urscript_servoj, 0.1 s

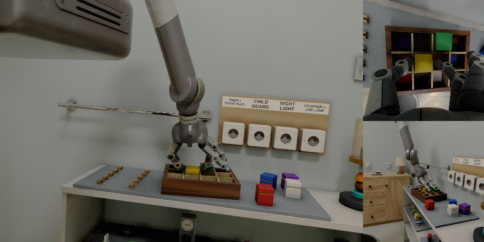R joints -18 64 -20 103 119 21 -49, 684 24 87, 42 5 -91, 38 -92 13, 52, tips 0 -39 176, 30 108 169, 0 37 178, -30 116 165. Torso joints 944. Camera -190 -338 323, 90 43 -9, 43 -90 7
servoj([-0.3183, 1.1106, -0.3512, 1.7894, 2.0821, 0.3735, -0.8530])
rq_move(167)
set_thumb([0.000, -0.039, 0.176])
set_index([0.030, 0.108, 0.169])
set_middle([0.000, 0.037, 0.178])
set_ring([-0.030, 0.116, 0.165])
set_torso([0.944])

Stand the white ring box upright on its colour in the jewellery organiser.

servoj([-0.3110, 1.0838, -0.3443, 1.8032, 2.0609, 0.3613, -0.8388])
rq_move(165)
set_index([0.030, 0.123, 0.159])
set_ring([-0.030, 0.123, 0.158])
